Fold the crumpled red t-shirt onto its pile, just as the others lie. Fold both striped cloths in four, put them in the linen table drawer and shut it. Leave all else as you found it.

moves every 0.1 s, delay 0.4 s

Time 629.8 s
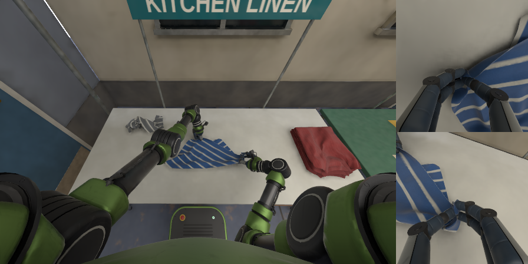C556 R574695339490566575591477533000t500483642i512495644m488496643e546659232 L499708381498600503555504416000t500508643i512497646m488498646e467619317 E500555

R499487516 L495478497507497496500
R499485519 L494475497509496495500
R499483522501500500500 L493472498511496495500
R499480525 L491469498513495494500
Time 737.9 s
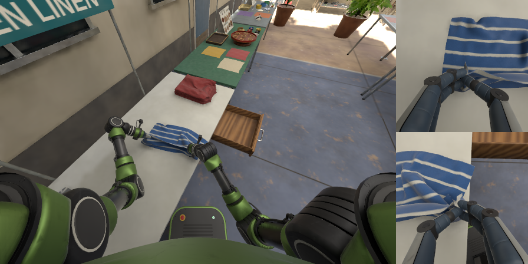C556 R499691344513591539595500469000t500492644i512500646m488501645e553660245 L413690372512591539595500469000t500507642i512500645m488498645e427651279 E500555

hold
hold
L500499499
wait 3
B495502500
B484506500
B470510500
B458514500
B449518500
B444520500
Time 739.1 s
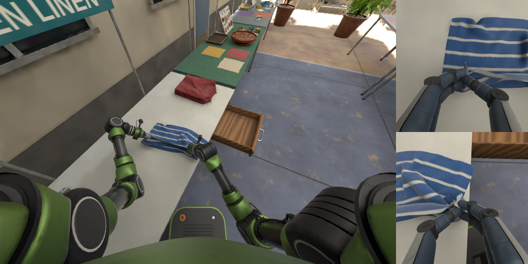C556 R499691344512591539595500469000t500492644i512500646m488501645e553660245 L413691372512591539595500469000t500507642i512500645m488498645e427651278 E500555

R499500500 B442521500
B443520501
B448518501
B457515500
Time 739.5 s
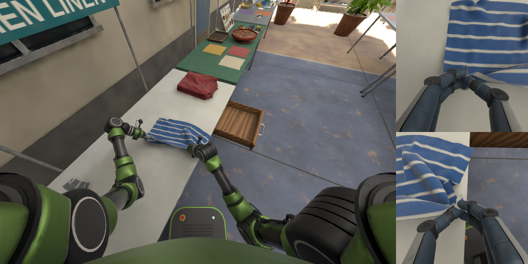C556 R499690343512591539595500469000t500492644i512500646m488501645e553660244 L413690371512591539595500469000t500507642i512500645m488498645e426651277 E500555

B467512500
B480507500
B492503500
hold
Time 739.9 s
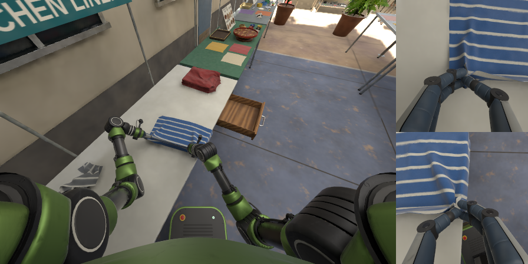C555 R500690345513591539595500469000t500492644i512500646m488501645e554660246 L413690373513591539595500469000t500507642i512500645m488498645e427651280 E500555

hold
hold
hold
hold
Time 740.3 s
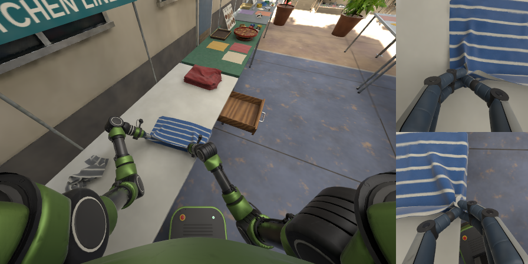C555 R500690346513591539595500469000t500492644i512500646m488501645e554660248 L414690373513591539595500469000t500507642i512500645m488498645e428651281 E500555

hold
hold
hold
hold
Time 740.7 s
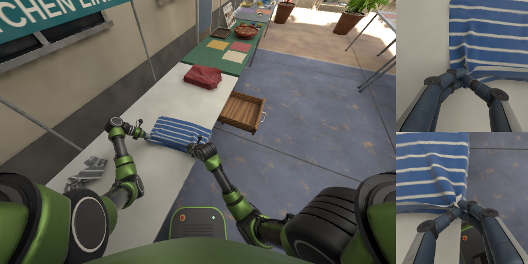C556 R499691344513591539595500469000t500492644i512500646m488501645e553660245 L413691372512591539595500469000t500507642i512500645m488498645e427651278 E500555

hold
hold
hold
hold
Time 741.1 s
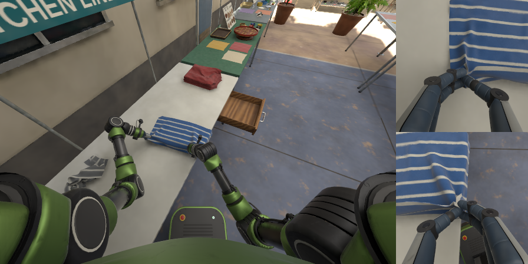C556 R499691345513591539595500469000t500492644i512500646m488501645e553660246 L413690372512591539595500469000t500507642i512500645m488498645e427651279 E500555

R501498502 L502497502
R502495504 L502495505
R504491509501500500500 L504491510501500500500
R506488513 L506488514
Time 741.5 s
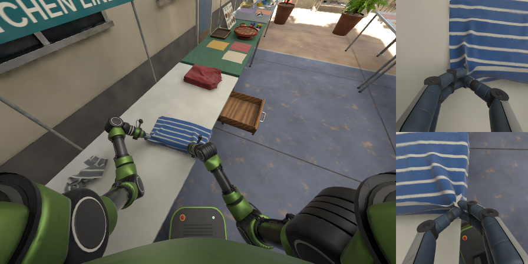C556 R499690345513591539595500469000t500492644i512500646m488501645e553660246 L413690372512591539595500469000t500507642i512500645m488498645e427651279 E500555

R507484518502501500500 L508484519502501499500
R508481522 L509481522
R508481522502501499500 L508481523502501499500
R508483520 L508482521
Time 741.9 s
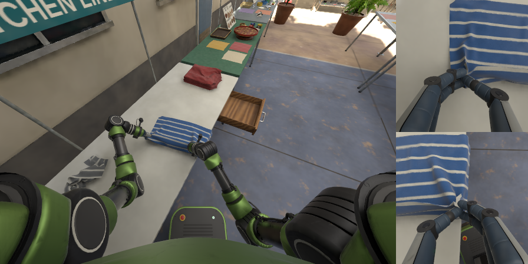C556 R500689346513591539595500469000t500492644i512500646m488501645e553660246 L414689374512591539595500469000t500507642i512500645m488498645e427650280 E500555

R506486515 L507486516502500500500
R505490510 L505489511
R503493506 L503493506
hold
